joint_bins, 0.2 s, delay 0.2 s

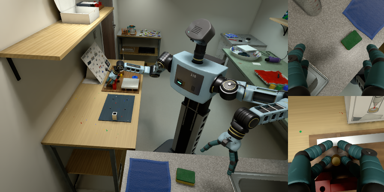R joints -29 33 55 101 -144 73 -75, 288 -685 52, 34 -41 -85, -77 -64 0, 7, tips 19 -13 130, 19 10 129, -19 18 131, -19 -17 131. L joints 59 109 -51 131 -86 67 -68, 402 389 239, 42 -4 -91, -9 -100 0, 112, tips 19 66 131, 19 -66 131, -19 -66 131, -19 66 131. Torso joints 791. Base. Camera 933 460 886, -55 -57 -60, -74 67 4

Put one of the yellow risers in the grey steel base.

127 126 117 147 133 131 126 17 128 128 128 128 128 128 128 128 128 128 128 128 128 128 128 128 128 128 128 255 128 128 128 128 128 128 128 128 128 128 128 128 128 128 128 128
